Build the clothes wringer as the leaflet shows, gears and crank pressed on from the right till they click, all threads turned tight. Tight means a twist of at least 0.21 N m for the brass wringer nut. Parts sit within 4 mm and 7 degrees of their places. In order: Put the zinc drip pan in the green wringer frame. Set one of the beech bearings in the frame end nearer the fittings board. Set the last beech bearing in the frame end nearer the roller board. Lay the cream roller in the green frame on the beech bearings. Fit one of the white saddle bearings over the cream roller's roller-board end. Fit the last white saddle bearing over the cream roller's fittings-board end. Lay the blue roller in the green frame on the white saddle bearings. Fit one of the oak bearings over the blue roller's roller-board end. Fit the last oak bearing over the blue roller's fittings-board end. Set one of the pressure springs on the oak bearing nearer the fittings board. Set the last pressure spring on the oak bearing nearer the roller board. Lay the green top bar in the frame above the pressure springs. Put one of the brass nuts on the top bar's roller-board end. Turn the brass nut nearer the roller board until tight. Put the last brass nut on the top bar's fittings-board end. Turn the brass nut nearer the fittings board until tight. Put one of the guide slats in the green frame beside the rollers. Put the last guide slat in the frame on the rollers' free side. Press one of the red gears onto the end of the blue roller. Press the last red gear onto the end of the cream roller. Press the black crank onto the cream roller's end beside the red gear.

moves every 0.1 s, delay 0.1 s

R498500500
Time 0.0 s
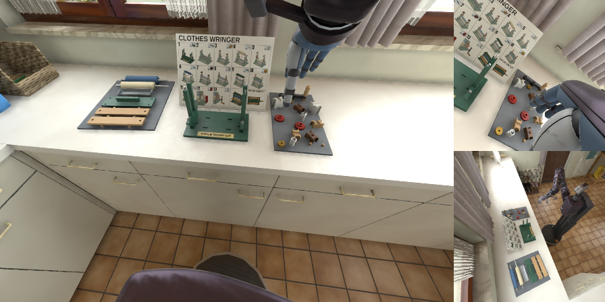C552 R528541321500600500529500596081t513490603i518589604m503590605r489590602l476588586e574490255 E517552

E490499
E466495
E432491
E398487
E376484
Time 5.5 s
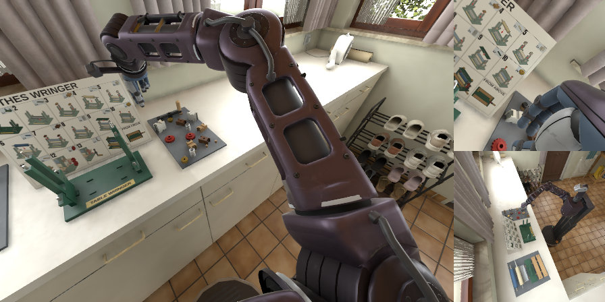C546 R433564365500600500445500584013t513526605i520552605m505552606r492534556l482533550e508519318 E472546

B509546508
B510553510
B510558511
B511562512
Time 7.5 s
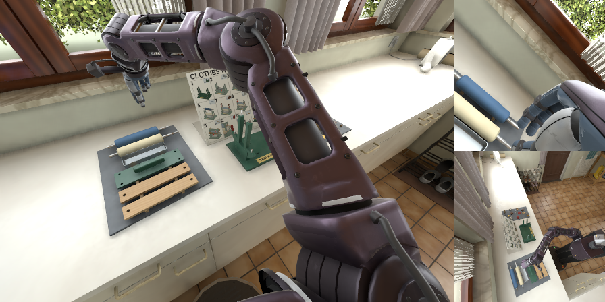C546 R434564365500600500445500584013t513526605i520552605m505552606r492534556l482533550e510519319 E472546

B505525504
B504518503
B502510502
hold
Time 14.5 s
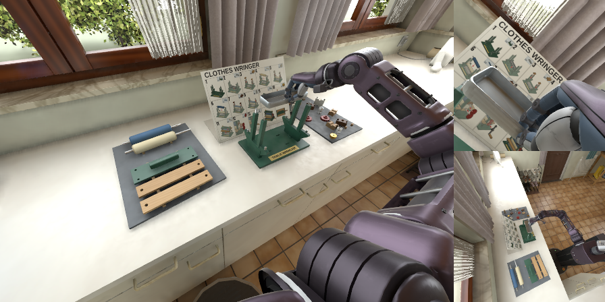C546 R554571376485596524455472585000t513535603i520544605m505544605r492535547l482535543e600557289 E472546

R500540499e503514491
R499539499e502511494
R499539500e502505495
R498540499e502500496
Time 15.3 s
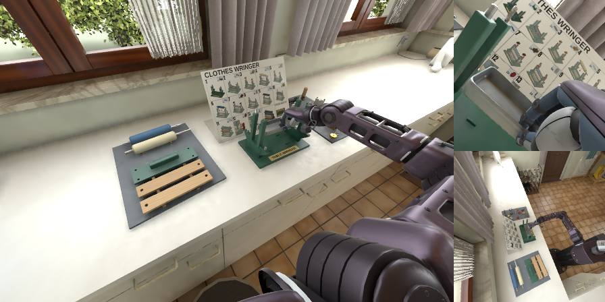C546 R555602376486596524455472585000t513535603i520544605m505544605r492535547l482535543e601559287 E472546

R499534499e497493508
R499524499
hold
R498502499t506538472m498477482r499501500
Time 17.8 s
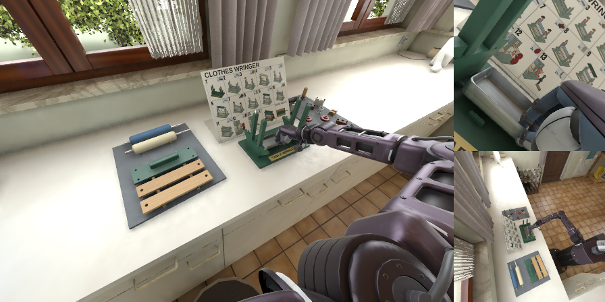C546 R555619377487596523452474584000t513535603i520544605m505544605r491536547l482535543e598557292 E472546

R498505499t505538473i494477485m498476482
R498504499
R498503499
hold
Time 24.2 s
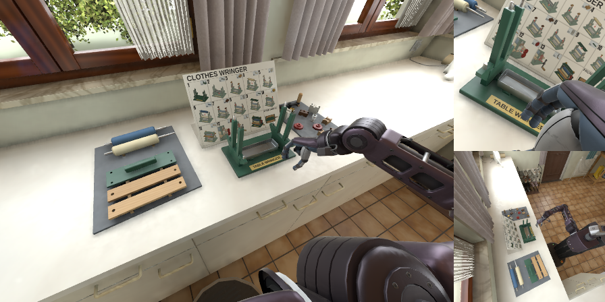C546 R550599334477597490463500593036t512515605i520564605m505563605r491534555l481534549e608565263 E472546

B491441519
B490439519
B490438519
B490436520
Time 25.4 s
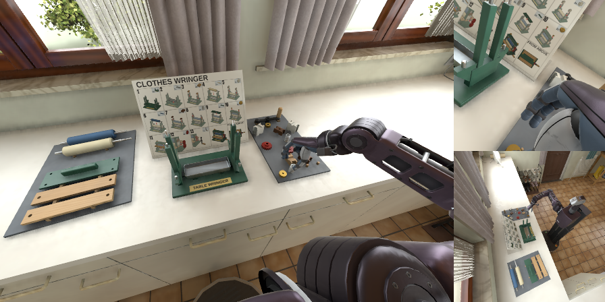C546 R549599334476597490463500593036t512515605i520564605m505563605r491534555l481534549e610565264 E472546

B491444518
B492447516
B492450516
R497499500500500500500 B492452515
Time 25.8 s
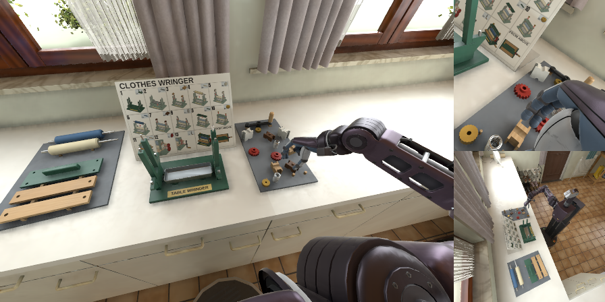C546 R549599334476597491463500593036t512515605i520564605m505563605r491534555l481534549e610565264 E472546

B493457513
B494461512
R498500500 B495466510
B495471509
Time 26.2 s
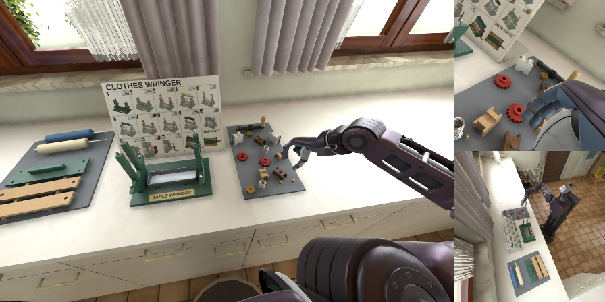C546 R549599334476597490463500593036t512515605i520564605m505563605r491534555l481534549e608565263 E472546

B496475508
B496480507
B497485505
B498491502
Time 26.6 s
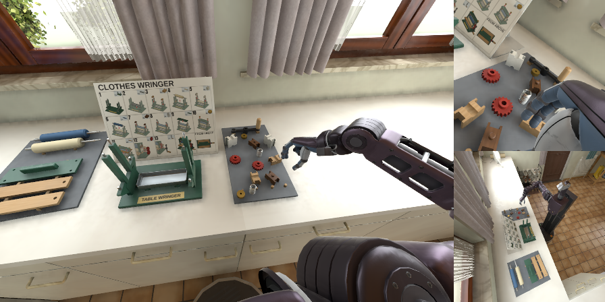C546 R549599334476597490463500593036t512515605i520564605m505563605r491534555l481534549e608565263 E472546

hold
hold
hold
hold
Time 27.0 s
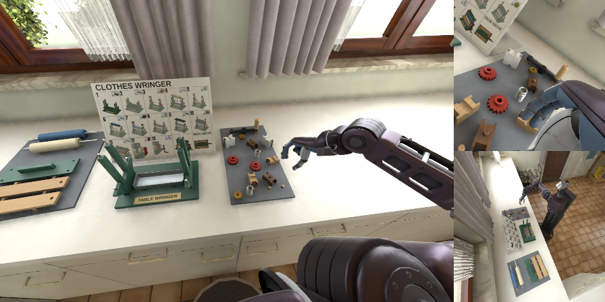C546 R549599334476597490463500593036t512515605i520564605m505563605r491534555l481534549e608565263 E472546

hold
R499504514
R498509528
R496514543
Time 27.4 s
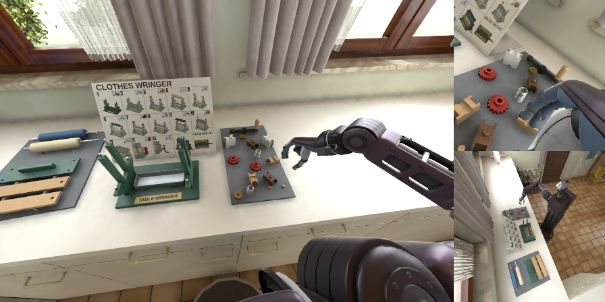C546 R549600337476597490463500593036t512515605i520564605m505563605r491534555l481534549e607564267 E472546

R497516548500501500500
R497516543
R498516533
R498517518
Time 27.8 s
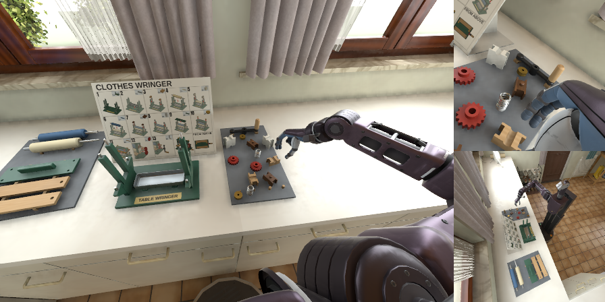C546 R549606354476597490463501593036t512515605i520564605m505563605r491534555l481534549e604559281 E472546

R499518507
R499514501
hold
hold
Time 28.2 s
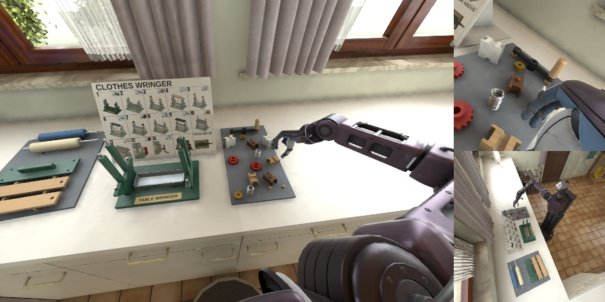C546 R549612357476597490463500593036t512515605i520564605m505563605r491534555l481534549e603558284 E472546

R499499499
hold
hold
hold
R499499499
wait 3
R498511499
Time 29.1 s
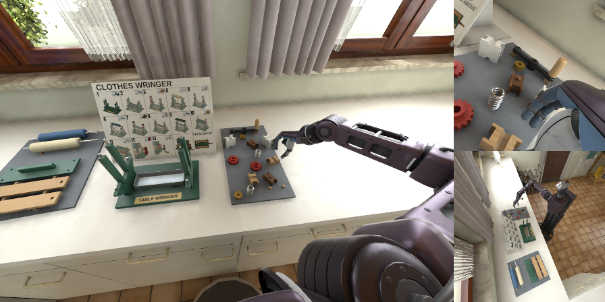C546 R549612357476597491464500593036t512515605i520564605m505563605r491534555l481534549e603558283 E472546

R497522498499501500500
R497527498
R498523499t500507500i500494500m500494500l501499501
R498514499t500504500i500496500m500497500
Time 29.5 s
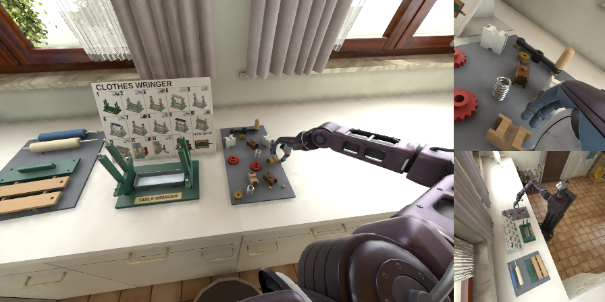C546 R548621356476596490464501593033t512517605i520562605m505562606r491534556l482533550e602558286 E472546

R499505499t501514497i499494499m500494498r500500499l501500499
Rt500506500i500495500m500494500r500499500l501500500
Rt500501500m500495500l500500501
Rt500506498i500497499m500497499l500499500
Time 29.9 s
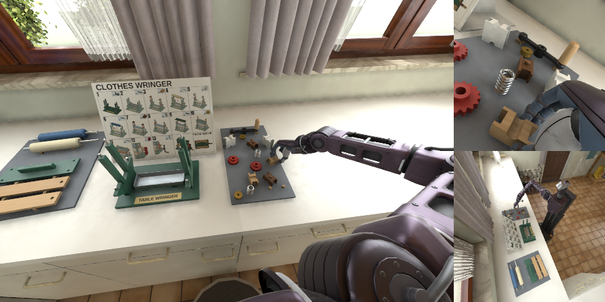C546 R548622356476596490464501593023t513522605i520558605m505558606r491534555l482533550e602558286 E472546

Rt502519493i499493497m500493496r500500498l500500498
Rt503529488i498489496m500489495
Ri498488496m499488495r500500497l501500498
Ri498486496m499487495l501500498
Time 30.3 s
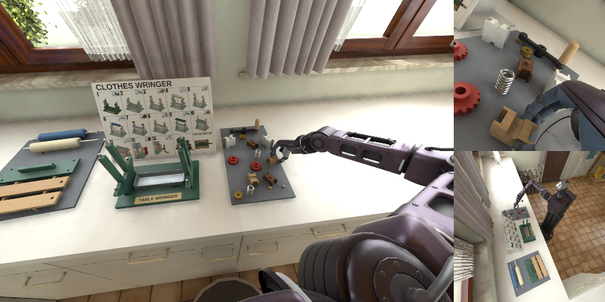C546 R548622356476596490464501593020t513525603i519557605m505557605r491533553l482533548e602558286 E472546

Ri499486496r500500498
Rr500500498l500500498
hold
Rr500500498l500500498
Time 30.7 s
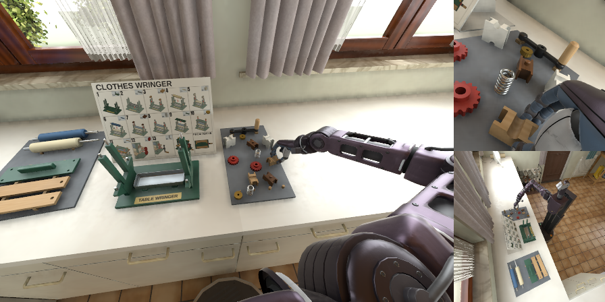C546 R548622356476596490464501593020t513525604i520557605m505557605r492533551l482533546e602558286 E472546

R498492500
R498479500r500501498l500501498e503504492
R494468498500498500500
R485463496501494500500
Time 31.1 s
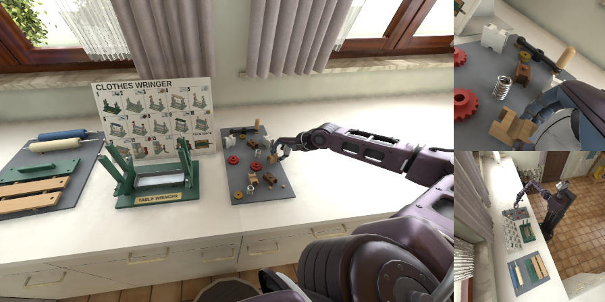C546 R548617356476597490464501593020t513525604i520557605m505557605r492533549l482533544e602558285 E472546

R473464494500488500500
R460466493500482500500r500501499l500501499
R450467492500477500500
R445467490500475501500
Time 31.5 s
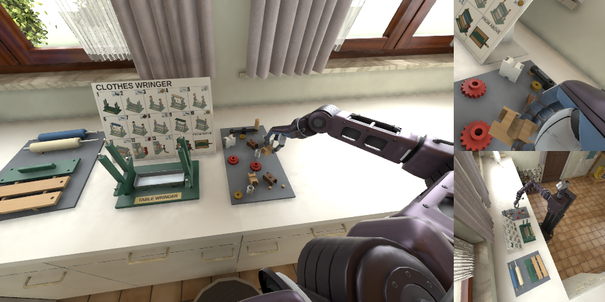C546 R535602354479597486445500583020t513525604i520557605m505557605r492535548l482534543e600556290 E472546

R443466489500474501500
R444466489500474501500r500501499
R443465489500474501500
R444465489500475501500e467476534
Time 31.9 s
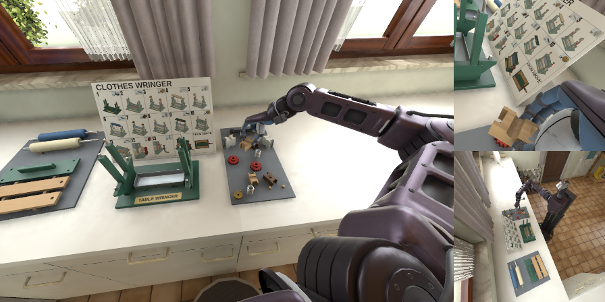C546 R513589350484596479419500559020t513525604i520557605m505557605r492535547l482535543e590549303 E472546

R444465488500475501500e461474534
R444465488501474501500e457474532
R443465488501474501500
R444466488500475501500
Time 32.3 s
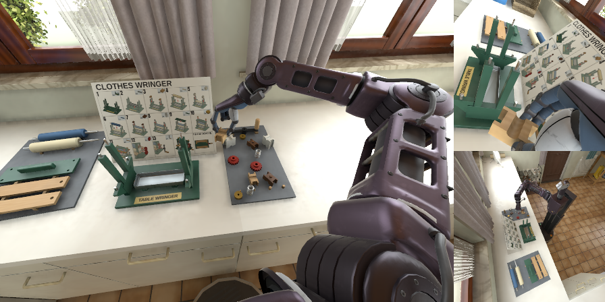C546 R494577346490596475405499532020t513525604i520557605m505557605r492536547l482535543e579541313 E472546

R445466488500475500500
R447468488500476500500
R454472490500479501500e448485514
R465478491500484501500
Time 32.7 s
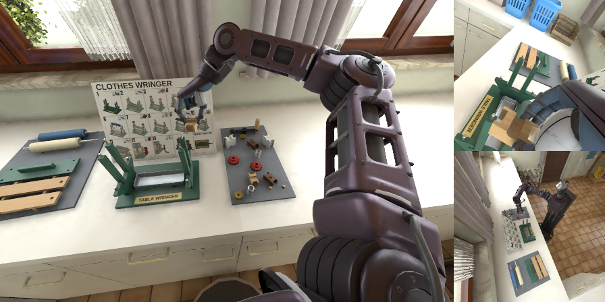C546 R472563341500596473400498496020t513525604i520557605m505557605r492536547l482535543e552533325 E472546

R478486494500490501500
R491493496
hold
hold
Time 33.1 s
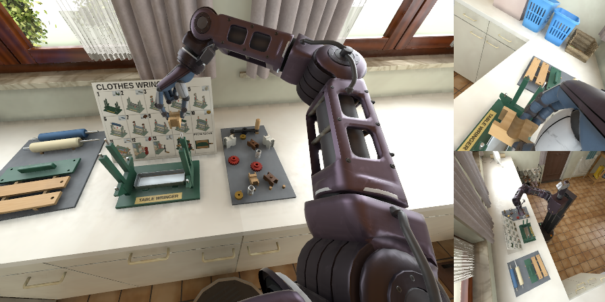C546 R467560340501596473401497487020t513525604i520557605m505557605r492536547l482535543e546531326 E472546

R499500499
hold
R499499498
R500494498e501494500
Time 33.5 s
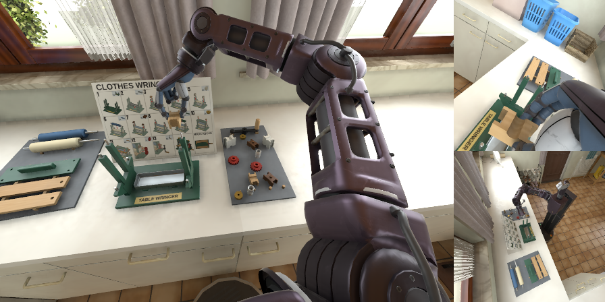C546 R466560340501596473401497487020t513525604i520557605m505557605r492536547l482535543e545531326 E472546

R500486498e501486500
R500478498e500478500
R499474498e500476500
R499474499e500475500
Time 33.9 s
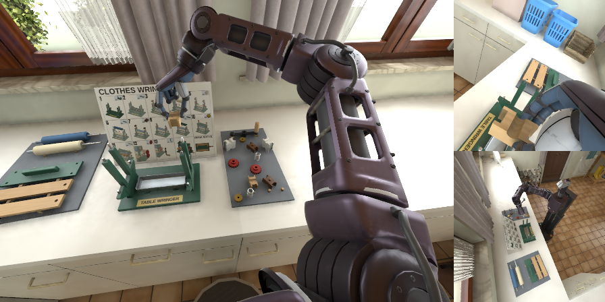C546 R467559340501596473401497487020t513525604i520557605m505557605r492536547l482535543e545531326 E472546

R499480499e500479500
R500490498
R500496498
hold
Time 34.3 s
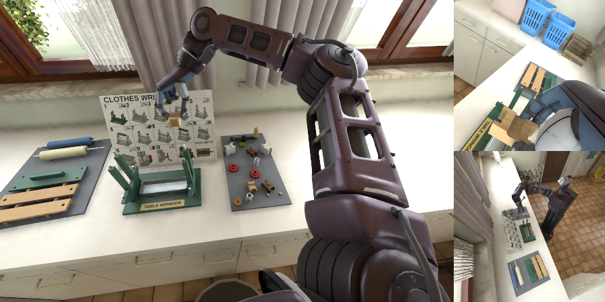C546 R467560340501596473401498487020t513525604i520557605m505557605r492536547l482535543e546530326 E472546

hold
hold
R499511498
R500524498
R501539498
